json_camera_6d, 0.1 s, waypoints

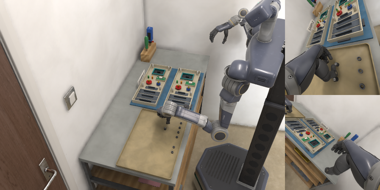R 524 -374 1884, -16 82 55, -99 -12 -11, 66, tips 14 6 125, 21 87 126, 4 87 125, -12 88 122, -28 89 109. L 145 150 1623, 5 75 66, 19 64 -74, 9, tips 17 -30 106, 18 -64 108, 6 -43 74, -10 -40 66, -21 -39 59. Base. Camera 1228, -5 -75 -66
{"right": {"position": [0.524, -0.374, 1.884], "rotation": [0.026, 0.556, -0.831, -0.987, -0.117, -0.109], "gripper": 0.066, "thumb": [0.014, 0.006, 0.125], "index": [0.021, 0.087, 0.126], "middle": [0.004, 0.087, 0.125], "ring": [-0.012, 0.088, 0.122], "little": [-0.028, 0.089, 0.109]}, "left": {"position": [0.145, 0.150, 1.623], "rotation": [0.981, -0.161, 0.105, 0.185, 0.645, -0.742], "gripper": 0.009, "thumb": [0.017, -0.030, 0.106], "index": [0.018, -0.064, 0.108], "middle": [0.006, -0.043, 0.074], "ring": [-0.010, -0.040, 0.066], "little": [-0.021, -0.039, 0.059]}, "base": [0.000, 0.000, 0.000]}

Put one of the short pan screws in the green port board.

{"right": {"position": [0.524, -0.374, 1.884], "rotation": [0.026, 0.556, -0.831, -0.987, -0.117, -0.109], "gripper": 0.066, "thumb": [0.015, 0.006, 0.125], "index": [0.021, 0.087, 0.126], "middle": [0.004, 0.087, 0.125], "ring": [-0.012, 0.089, 0.122], "little": [-0.027, 0.090, 0.109]}, "left": {"position": [0.146, 0.158, 1.630], "rotation": [0.978, -0.174, 0.116, 0.201, 0.642, -0.740], "gripper": 0.009, "thumb": [0.017, -0.030, 0.107], "index": [0.017, -0.064, 0.108], "middle": [0.006, -0.043, 0.075], "ring": [-0.010, -0.040, 0.066], "little": [-0.021, -0.039, 0.060]}, "base": [0.000, -0.001, 0.000]}
